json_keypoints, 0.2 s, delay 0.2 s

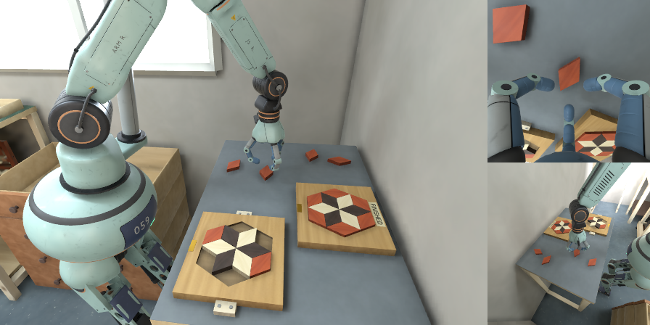R 346 267 45, 0 -1 -100, 99 14 0, 49, tips 0 -32 133, 28 17 133, -28 17 133. Base. Camera 522 -455 509, -28 80 -53, 95 32 -2
{"arm": {"points": [346.3, 267.9, 164.7, 312.2, 262.4, 44.7, 380.1, 272.0, 44.6], "thumb": [0.0, -31.8, 132.9], "index": [27.9, 16.5, 132.9], "middle": [-28.1, 16.7, 133.3]}, "base": [0.0, 0.0, 0.000]}

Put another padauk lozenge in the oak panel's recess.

{"arm": {"points": [344.7, 277.2, 162.9, 310.3, 271.4, 43.0, 378.1, 282.5, 42.7], "thumb": [0.0, -31.2, 132.9], "index": [28.0, 16.5, 132.8], "middle": [-28.2, 16.6, 133.2]}, "base": [0.1, -0.1, -0.001]}
